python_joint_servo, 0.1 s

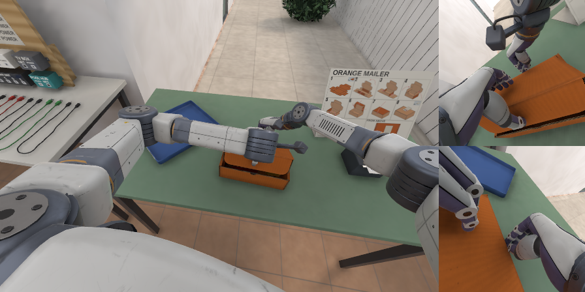R joints 79 7 -104 49 119 -40 -24, 647 68 846, -18 12 -98, 56 83 0, 0, tips 13 43 123, 22 52 126, 4 52 125, -12 51 121, -27 53 109. L joints 65 27 -82 116 24 -104 97, 520 72 918, 12 3 -99, -94 -31 -12, 78, tips 14 1 124, 21 -92 125, 4 -91 125, -13 -92 121, -27 -93 108. Torso joints 703. Base. Head 24 51. Camera 119 30 1409, 58 25 -77, 40 -92 0
right.servo_j([1.381, 0.116, -1.815, 0.862, 2.074, -0.690, -0.426])
right.gripper.move(0.000)
right.move_thumb(0.013, 0.043, 0.123)
right.move_index(0.022, 0.052, 0.126)
right.move_middle(0.004, 0.052, 0.125)
right.move_ring(-0.012, 0.051, 0.121)
right.move_little(-0.027, 0.053, 0.109)
left.servo_j([1.136, 0.480, -1.439, 2.022, 0.424, -1.807, 1.685])
left.gripper.move(0.078)
left.move_thumb(0.014, 0.001, 0.124)
left.move_index(0.021, -0.092, 0.125)
left.move_middle(0.004, -0.091, 0.125)
left.move_ring(-0.013, -0.092, 0.121)
left.move_little(-0.027, -0.093, 0.108)
torso.move(0.703)
base.move(0.000, 0.000, 0.000)
head.move(0.412, 0.882)

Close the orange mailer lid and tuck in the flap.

right.servo_j([1.379, 0.116, -1.815, 0.862, 2.074, -0.689, -0.426])
right.move_thumb(0.015, 0.045, 0.123)
right.move_index(0.021, 0.050, 0.125)
right.move_middle(0.004, 0.052, 0.124)
right.move_ring(-0.012, 0.052, 0.121)
right.move_little(-0.028, 0.053, 0.109)
left.servo_j([1.135, 0.479, -1.438, 2.011, 0.423, -1.803, 1.686])
left.gripper.move(0.062)
left.move_thumb(0.016, -0.009, 0.125)
